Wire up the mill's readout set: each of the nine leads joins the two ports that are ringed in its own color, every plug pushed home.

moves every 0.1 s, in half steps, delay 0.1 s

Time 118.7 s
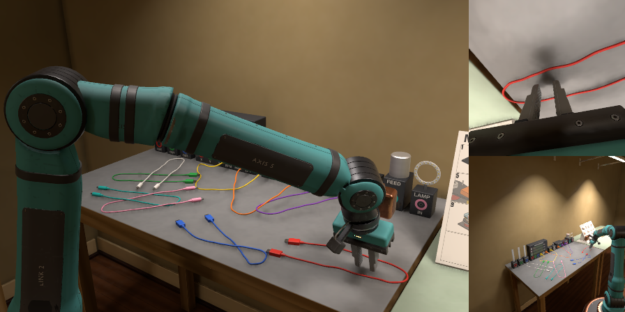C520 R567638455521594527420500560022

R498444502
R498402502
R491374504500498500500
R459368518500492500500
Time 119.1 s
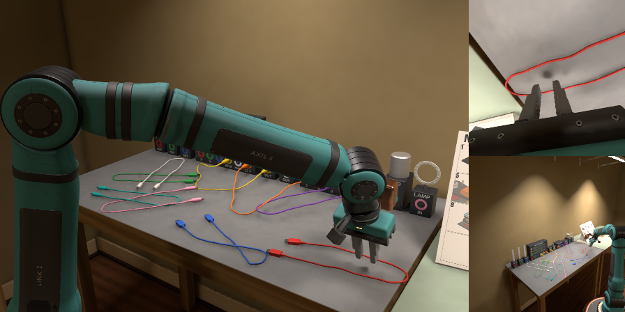C520 R567629456521594527420500560022

R421380534500486500500
R382420553500480500500
R358456562500476500500
R344488569500474500500
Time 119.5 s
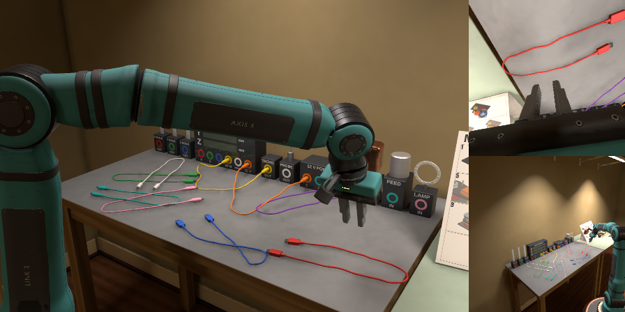C520 R557612460519594528417500555022

R340502570502472500500
R337510572502472502500
R338512570502472502500
R338512570500472502500
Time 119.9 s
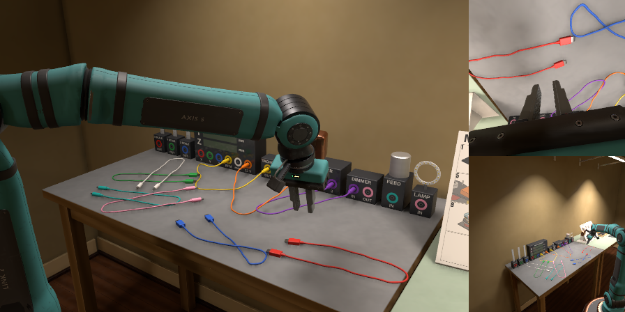C520 R528611473514594531408500540022

R338512570500470500500
R338512570500470500500
R340512570502470500500
R340512570502472502500
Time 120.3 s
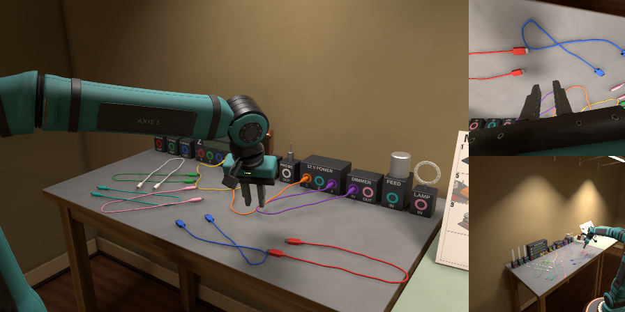C520 R502613485509594533403501524022

R340512570502472502500
R338512570502472502500
R338510570502472502500
R340510568502472502500
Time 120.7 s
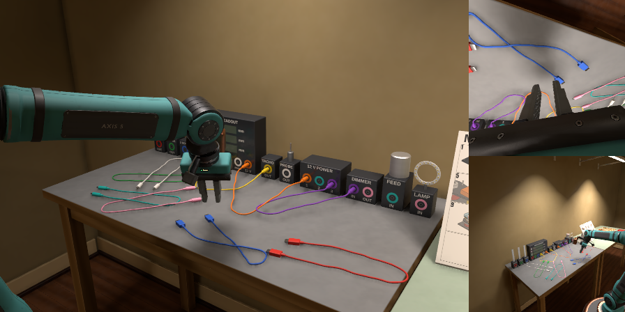C520 R476615497504594534400501509022

R344510569502472502500
R347512565502472500500
R349510566502474502500
R351510564502474502500
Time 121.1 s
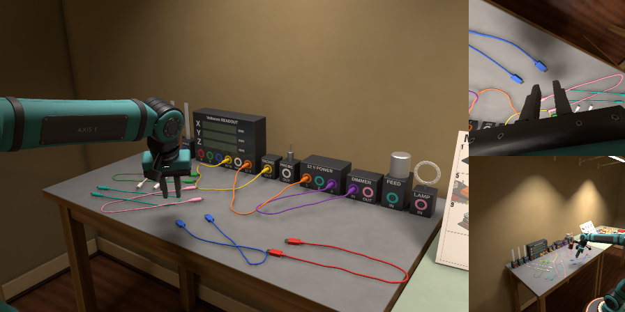C520 R450617509498594534400501493022

R353510565502474502500
R353512565502474502500
R351512564502474502500
R356514563502474502500
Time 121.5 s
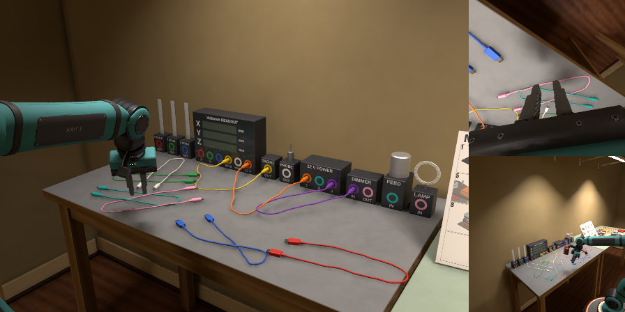C520 R426619520493594533402501479022

R367514559502476502500
R389520552502480502500
R422526539
R456530525
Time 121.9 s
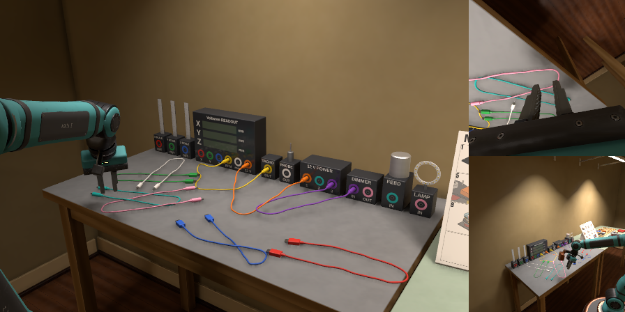C520 R408621528489594532406501467022

R479520514
hold
R496502501500498500500
hold
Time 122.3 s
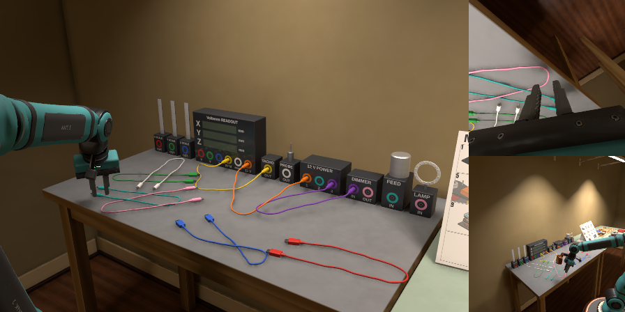C520 R402625532488594532406500465022

hold
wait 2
R500498498
R501500496
hold
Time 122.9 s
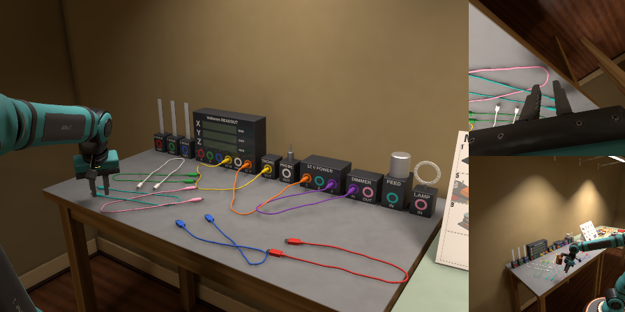C520 R402625532488594532407500464022

hold
hold
R494512507500500500497
R491528514
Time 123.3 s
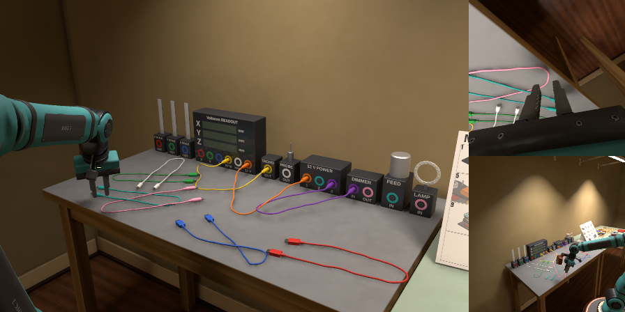C520 R402626532488594532407500464019

R487546522
R485556523
R488556520
R491548512
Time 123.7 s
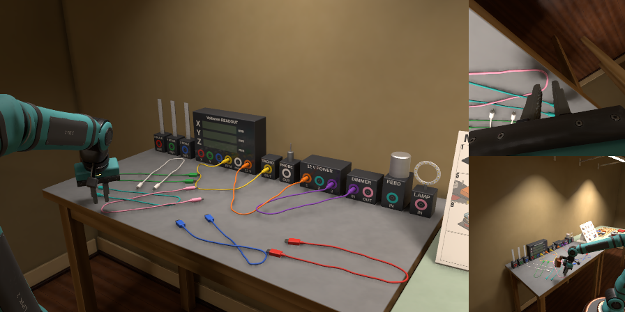C520 R400635536488594532407500464019

R495532505
R498518502
R498508500
hold
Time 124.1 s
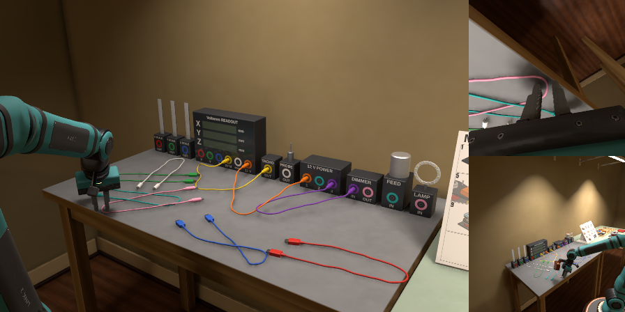C520 R400639536488594532407500464019

hold
R500498498500500500481
hold
hold
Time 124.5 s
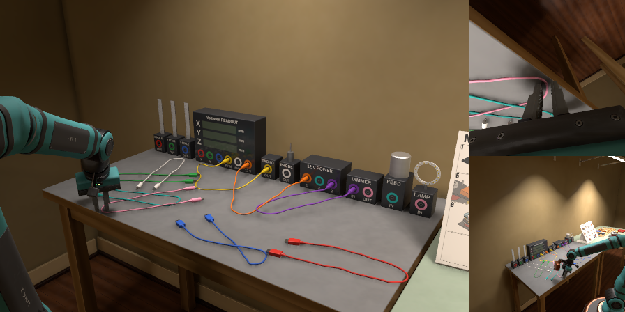C520 R400639536488594532407500464005

R498498500
hold
hold
R498482498
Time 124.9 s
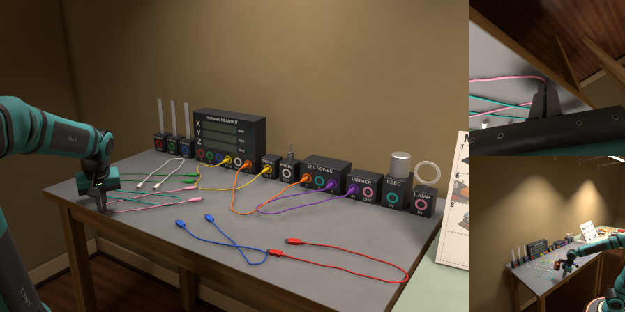C520 R400639537488594532407500464003

R498462498
R500436498
R502418500502502500500
R507406504500504500500
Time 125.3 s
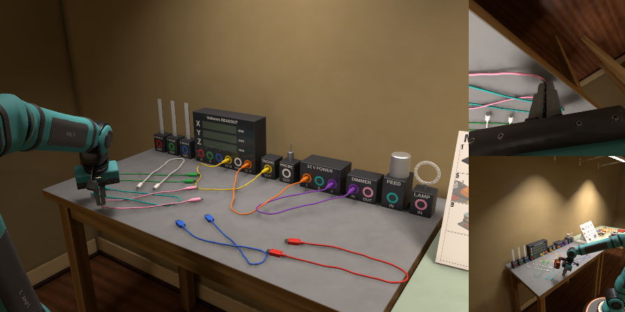C520 R400631536488594532407500464003

R513400507500508500500
R517398508500510500500
R521398509500512500500
R522398511500512500500
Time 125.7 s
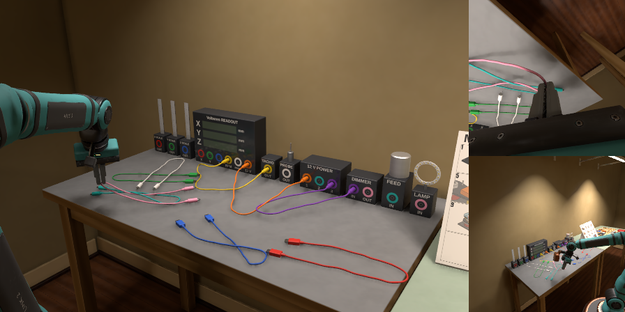C520 R402615538489594532405500469002

R522400511500512500500
R524400513500514500500
R524400511500514500500
R526400512500514498500
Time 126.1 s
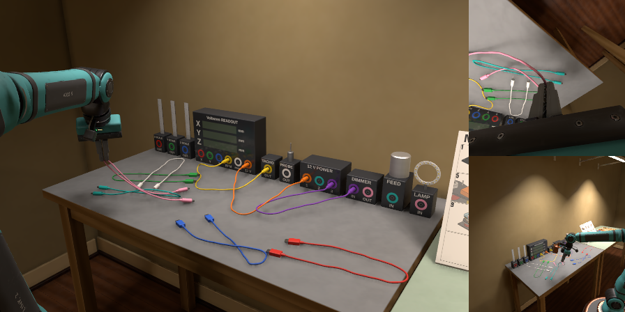C520 R407598540491594533403499476002

R526400512500514498500
R524400511500514498500
R526400514500516500500
R526402514500516500500
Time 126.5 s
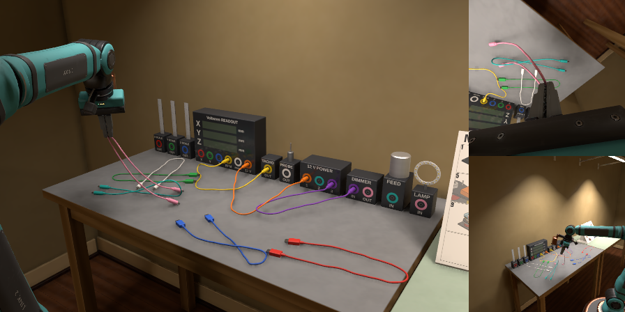C520 R411582542495594534401500484002

R528402514500514500500
R526402512500514500500
R526400512500514500500
R526400512500516500500
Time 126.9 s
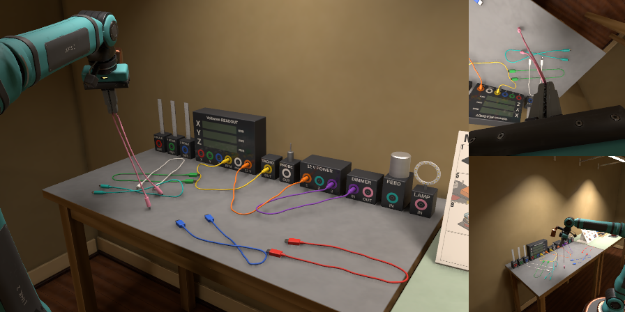C520 R415568544497594534400500492002

R526402512500514498500
R524412511500514498500
R521424509500512498500
R515444507500508500500
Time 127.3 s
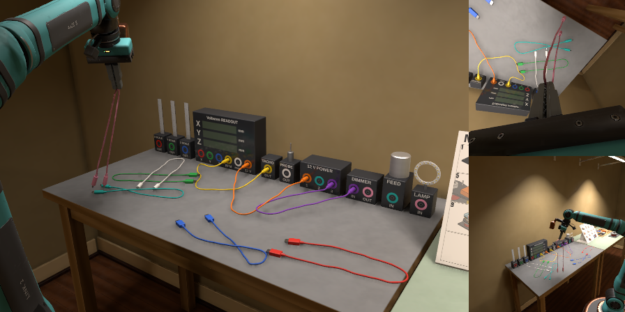C520 R420551547500594534400500501002

R509460504502506500500
R504476501
hold
R498494498500500500500
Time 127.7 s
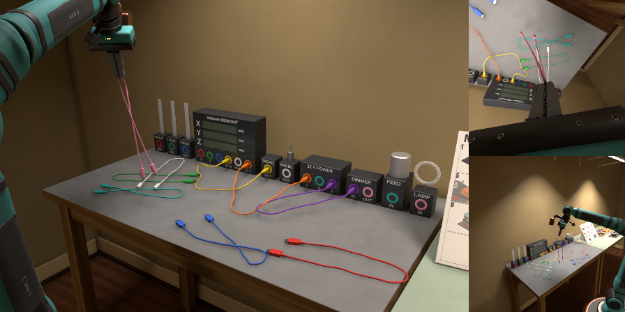C520 R421546548501594535400500504002

R498498498
hold
hold
hold
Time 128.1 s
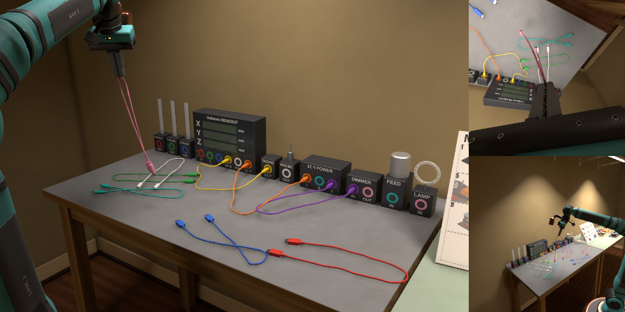C520 R421546548501594534400500504002

hold
hold
hold
hold
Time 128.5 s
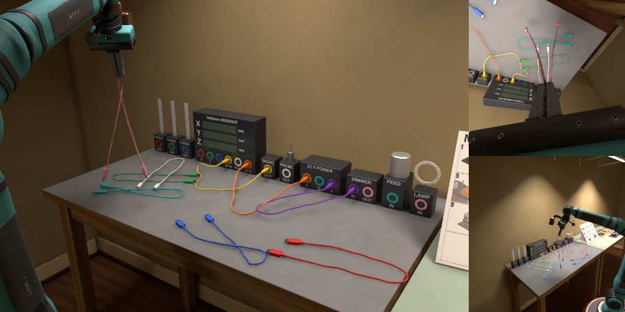C520 R421546548501594534400500504002

hold
hold
hold
hold
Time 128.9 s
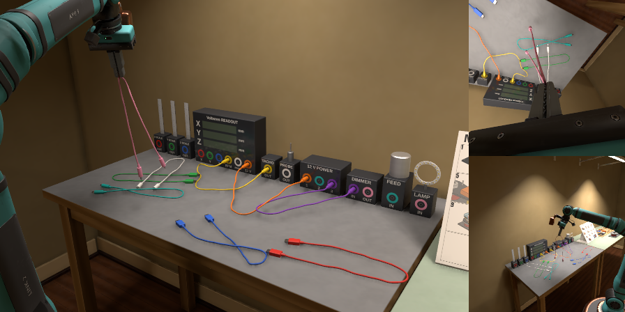C520 R421546548501594534400500504002

hold
hold
hold
hold
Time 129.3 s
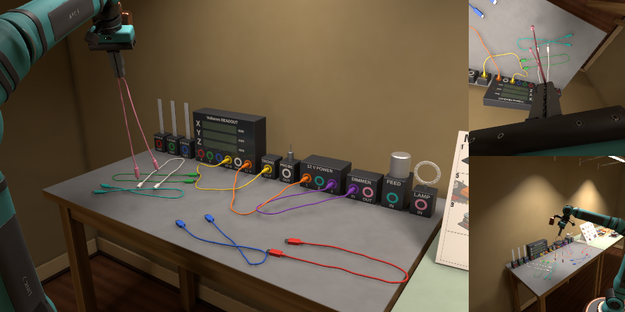C520 R421546548501594534400500504002

hold
hold
hold
hold
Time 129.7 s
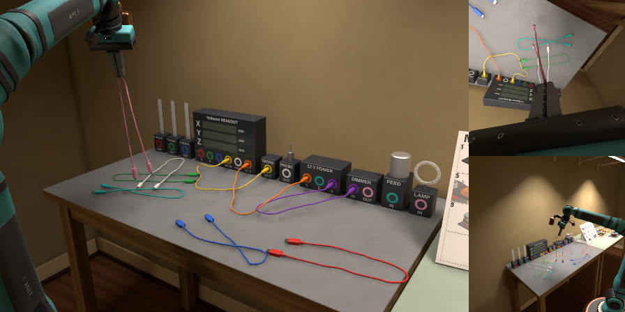C520 R421546548501594534400500504002

hold
hold
hold
hold
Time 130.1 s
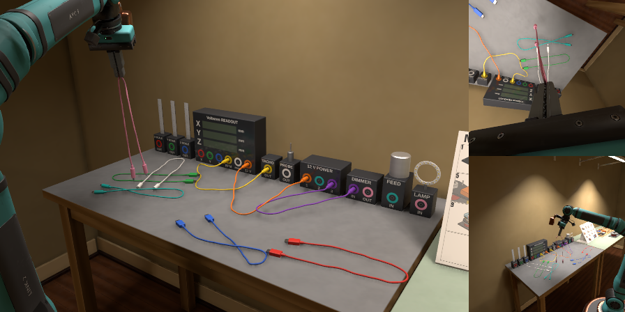C520 R421546548501594534400500504002

hold
hold
hold
hold
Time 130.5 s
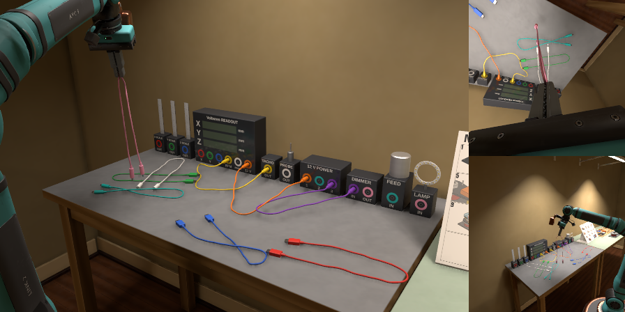C520 R421546548501594534400500504002

hold
hold
hold
hold
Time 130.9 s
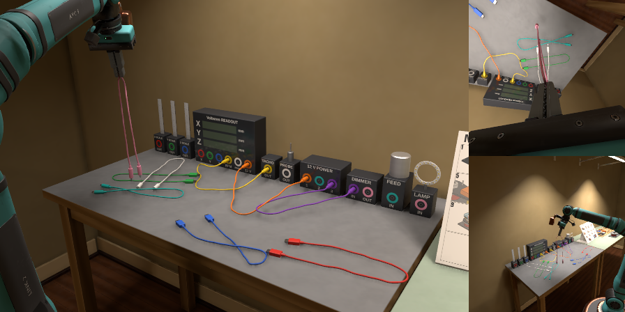C520 R421546548501594534400500504002

hold
R509498494
R520498492
R535498487
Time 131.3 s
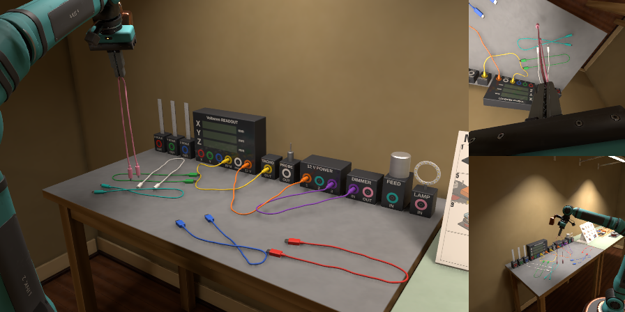C520 R423546547501594534400500503002

R548498484502502500500
R564500479502502498500
R579500474504502499500
R595500469504502499500
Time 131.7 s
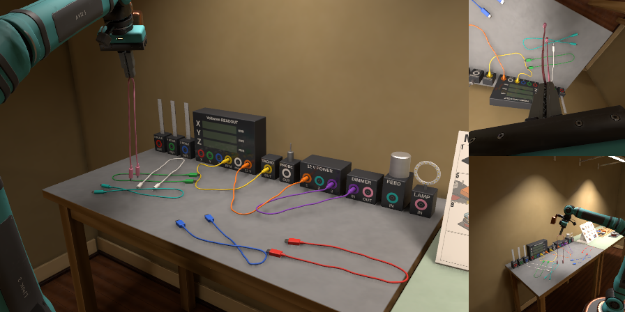C520 R432546544501594535400500504002

R608500466504502499500
R623500461504504499500
R636502457
R645502455505504497500
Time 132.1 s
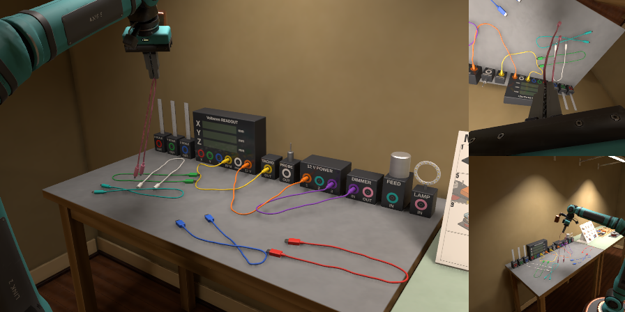C520 R452547538501593538400499506002

R649502454505504497500
R649502454505504497500
R649502454504504499500
R647502456504504499500
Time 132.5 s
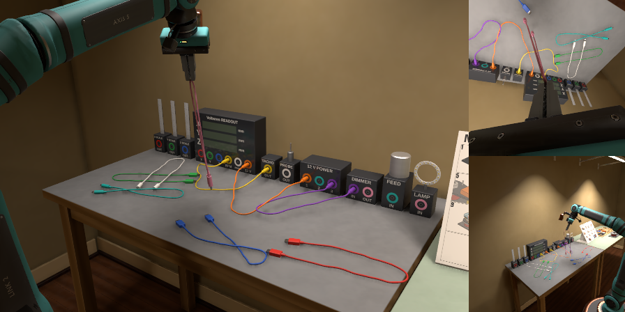C520 R476547531503591541400499507002

R647502456504504499500
R647502456505504497500
R649502454505502497500
R649502454505502497500
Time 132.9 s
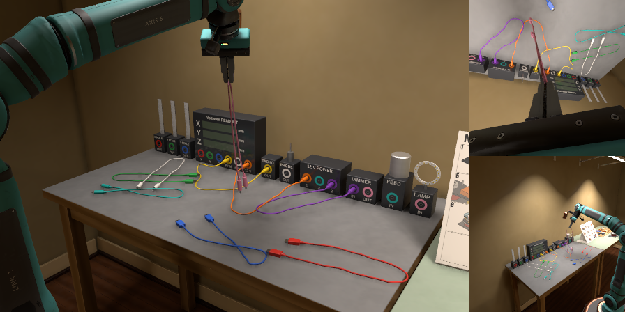C520 R498548525503590543400499509002

R648502456504504499500
R647502456504504499500
R647502456504504499500
R647502456504502499500
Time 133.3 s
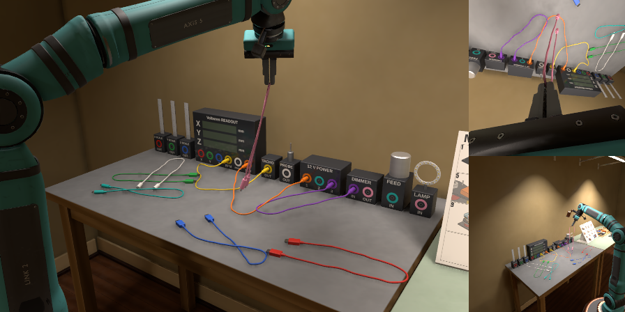C520 R523548517504589545401500511002

R648502456504504499500
R648502456504504499500
R647502456505504497500
R645502455505502497500
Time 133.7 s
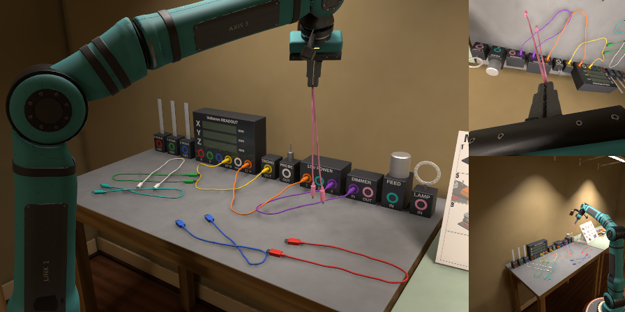C520 R547549510505588548401499512002

R642504457507502497500
R635514459504504499500
R626526464504504499500
R605538467
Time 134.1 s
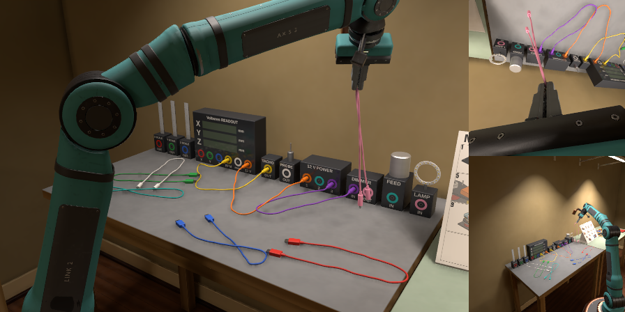C520 R574551501507586550401500514002

R585550473502502498500
R560560478
R538570486
R510582492498502500500
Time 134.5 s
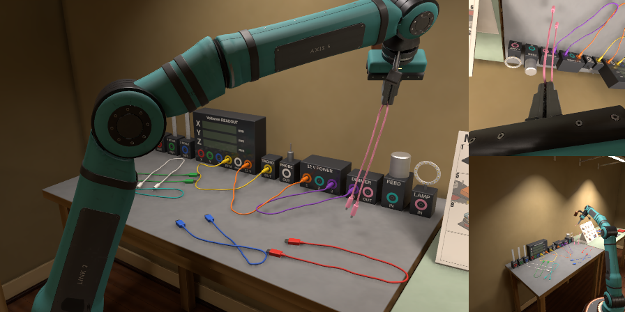C520 R586561497508585551401500515002

R484590497496502499500
R456600503494502501500
R435608509494500501500
R416612511492500500500
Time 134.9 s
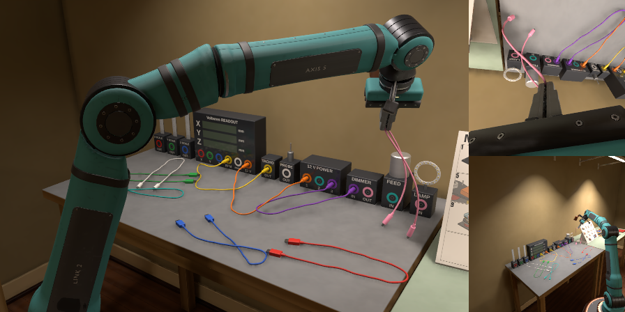C520 R582578497508587549401500516002

R403610514490500500500
R392604516489500502500
R388604517489500502500
R386604517489500502500
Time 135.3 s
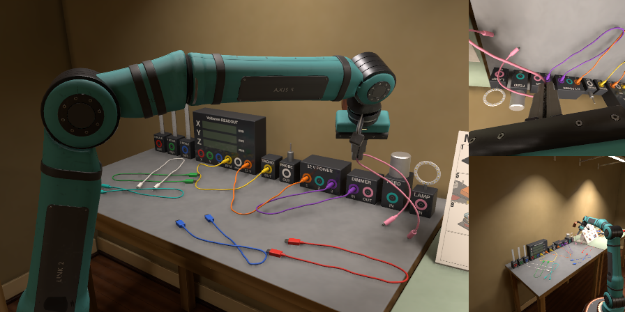C520 R566596500507589544401500516002

R384604516489500502500
R386604515489500502500
R391604512489500502500
R399600511491500502500
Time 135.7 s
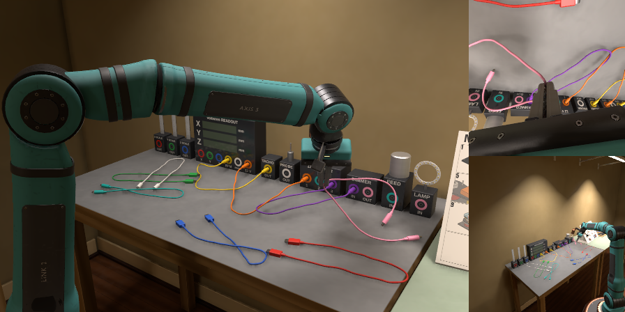C520 R549612503507592540401500516002

R408594509493500503500
R419582507494500501500
R429574505
R442560504496498501500
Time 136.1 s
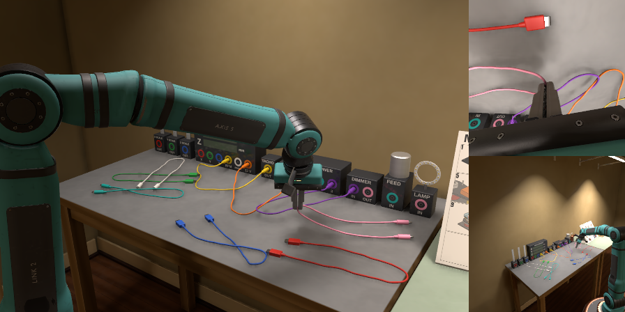C520 R533629505506593535401500516002

R453552502
R467540501498500502500
R476530499498500500520
R486516497
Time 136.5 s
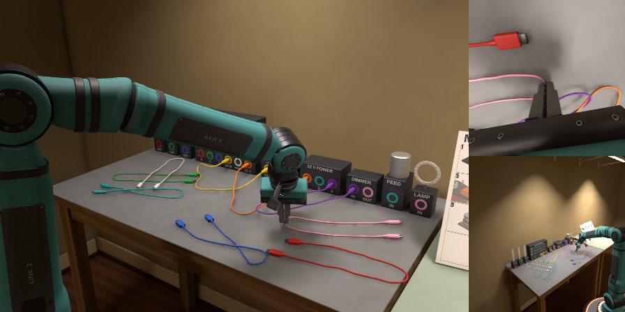C520 R527637505505594534401500516011

R492508498500500500500
hold
hold
hold
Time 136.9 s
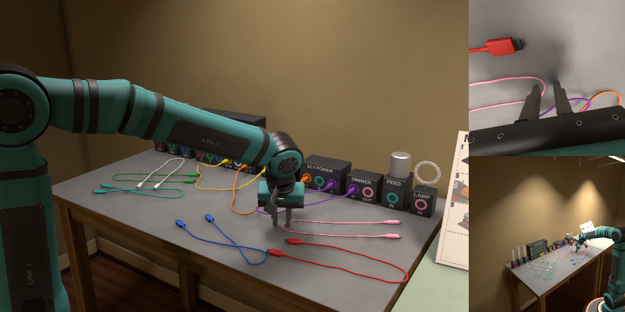C520 R526638505505594534401500516022

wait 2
R498472500
R498444500
R498402500
R504374499502504500506
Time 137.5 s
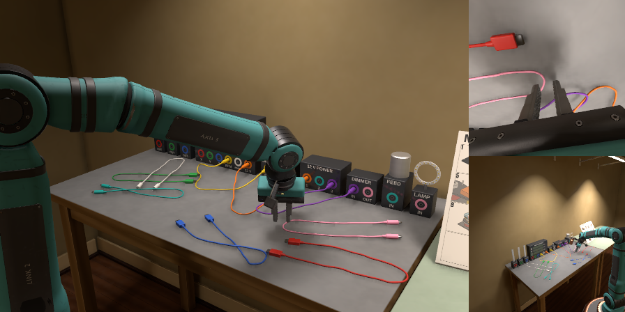C520 R526633505505594534401500516022

R527366500506518499500
R557378500513536497500
R590424501518558494500
R610470501522572490500
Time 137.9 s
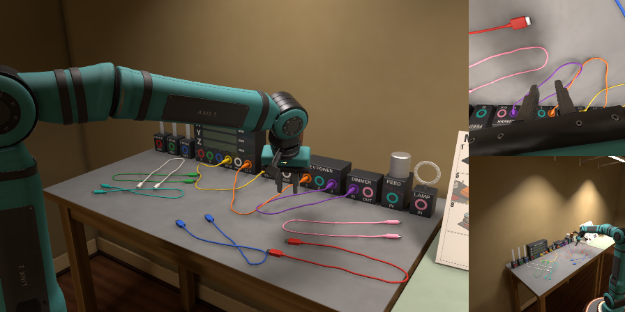C520 R534612505513592538405500532028

R622504502525580487500
R627518500524582483500
R629522499523584478500
R625522500520584476500
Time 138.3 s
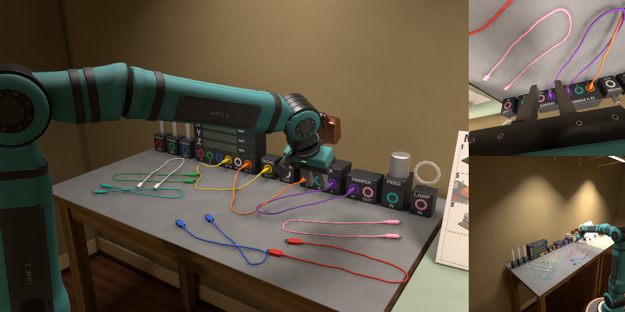C520 R554613505537585538429500571028

R615522500516578475500
R602518499513570476500
R592516501509564475500
R585516502507560477500
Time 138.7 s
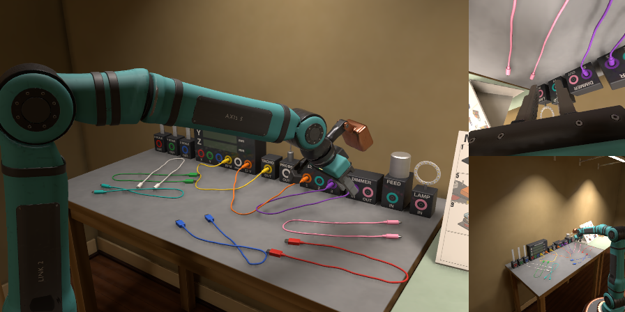C520 R572616504561576523465500594028

R583516503505556477500
R583518503503556478500
R582520501503554478500
R567528500501542484500
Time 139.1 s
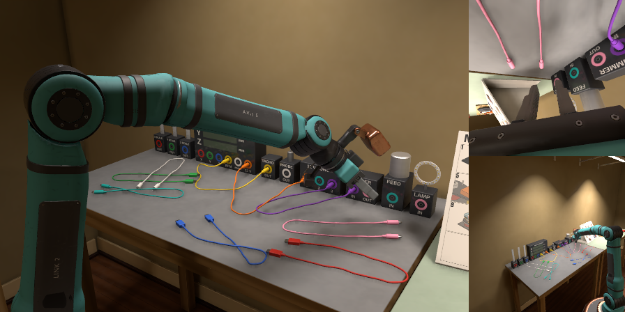C520 R586620505573568502497500600028

R547534500501526488500
R523528499
hold
hold
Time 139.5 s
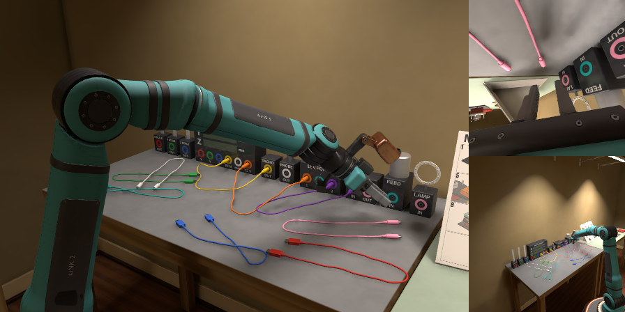C520 R593625505576564494508500600028

hold
R507512497500502500492
R515526497500504500500
R524546495
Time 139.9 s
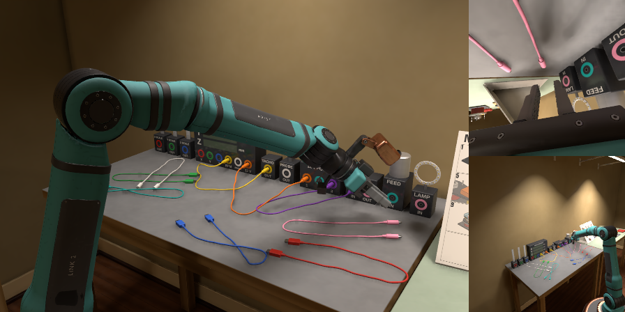C520 R594626504576564493509500600020

R526556495500504500500
R522556494500504500500
R513546497
R506532499
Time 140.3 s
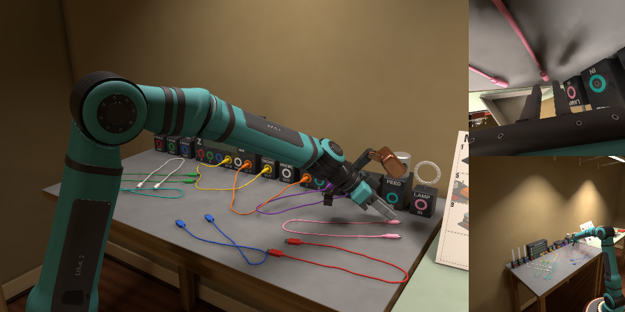C520 R598636504576564492511500599020

R502518500
R500506500
hold
hold
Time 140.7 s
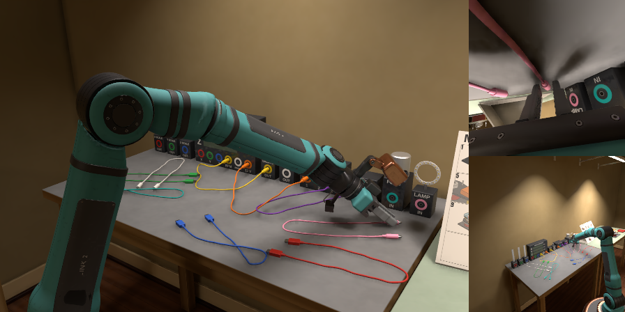C520 R598638504576564491511500599020

R498498500500500500480
hold
hold
hold
hold
